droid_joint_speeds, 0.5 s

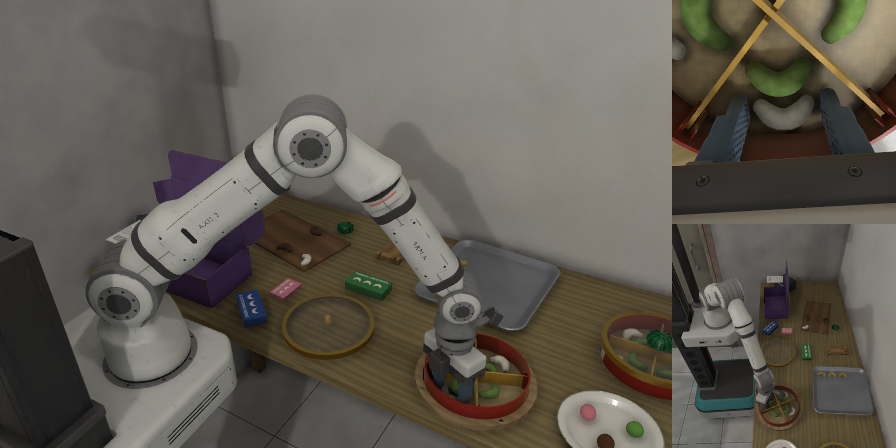R joints 61 47 102 1 31 -35, 325 -475 17, 1 0 -100, -44 -90 0, 54. Torso joints 519. Base. Camera -420 -696 835, 74 45 -51, 50 -87 -4

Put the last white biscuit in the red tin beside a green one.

[-0.01, -0.15, 0.03, -0.01, 0.10, 0.03, 0.51, 0.000, 0.000, 0.000, 0.000]
